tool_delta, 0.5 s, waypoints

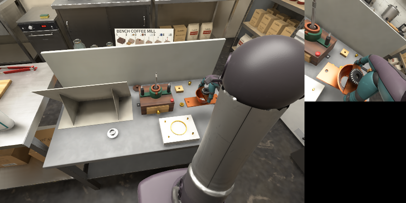R 270 535 505, -6 100 1, -14 -2 99, 87, tips 14 -3 125, 24 100 126, 6 98 126, -10 42 56, -22 42 51. Base. Head -9 50. Camera 1482, 0 77 64, 100 0 0

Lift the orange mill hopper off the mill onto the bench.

R429464598500502500485t501533500i499488503m499484500r500500500l501500500 B500500500
